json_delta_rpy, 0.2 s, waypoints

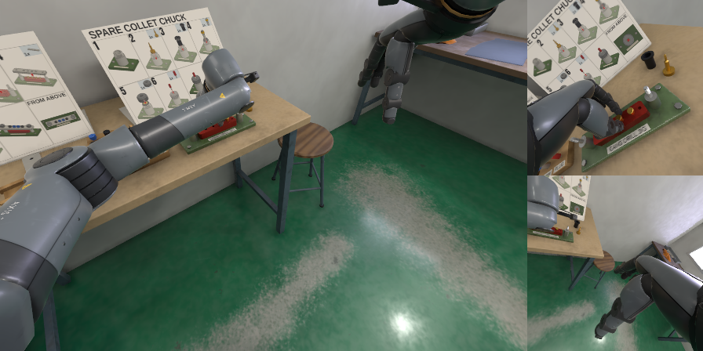R 499 -160 270, 0 0 -100, 100 0 0, 96, tips 17 -13 122, 29 106 123, 6 107 125, -18 107 121. L 742 189 52, 4 0 -100, -75 -66 -3, 1, tips 16 -34 124, 25 -59 126, 6 -44 65, -13 -42 58. Base. Camera 131 5 454, 68 5 -73, 7 -100 0

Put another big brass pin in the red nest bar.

{"right": {"position": {"x": -0.5, "y": -0.1, "z": 0.2}}, "left": {"position": {"x": -0.8, "y": 0.0, "z": -0.6}, "grip": 0.02, "thumb": {"thumb_x": 0.0, "thumb_y": 0.8, "thumb_z": -0.2}, "index": {"index_x": -0.1, "index_y": -0.3, "index_z": -0.4}, "middle": {"middle_x": 0.0, "middle_y": 0.0, "middle_z": -0.1}, "ring": {"ring_x": 0.1, "ring_y": 0.0, "ring_z": -0.1}}, "base": {"forward": -0.3, "left": 0.1, "turn_left": 0.0}}
